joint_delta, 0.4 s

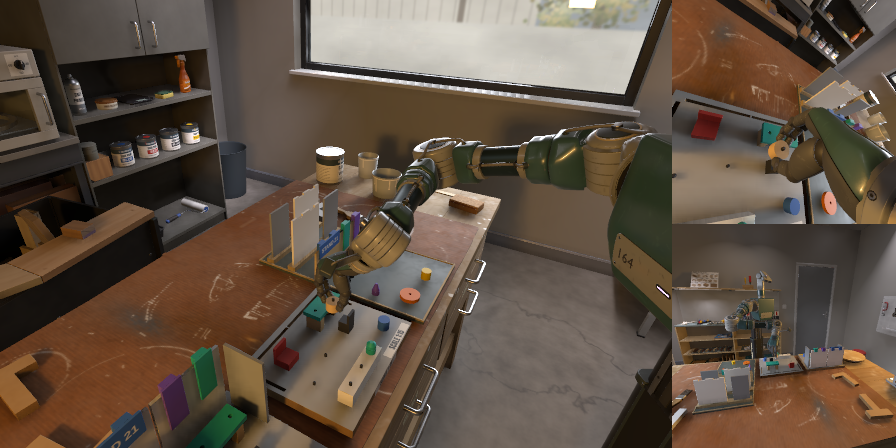R joints 67 45 -84 111 37 -102 114, 524 -189 117, 0 -1 -100, 63 -78 1, 23, tips 15 28 124, 24 66 125, 7 65 125, -10 42 56, -22 42 51. Torso joints 799. Base. Camera 536 458 656, -2 -87 -49, -100 0 2

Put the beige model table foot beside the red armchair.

R471423466448442570457485t501512497i499494498m500494497r500500500l501500501 B500500500
